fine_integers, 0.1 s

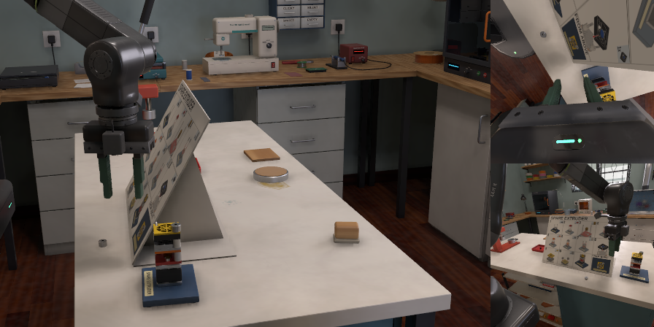R 450 -332 149, 0 0 -100, 97 -23 0, 44. Base. Camera 504 -1413 519, 14 95 -29, 99 -15 -2
45050,-33150,14853,24584,19514,-8,4376,0,0,0

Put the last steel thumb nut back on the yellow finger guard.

42553,-28534,14879,20425,23837,23,4376,-4,-18,-1
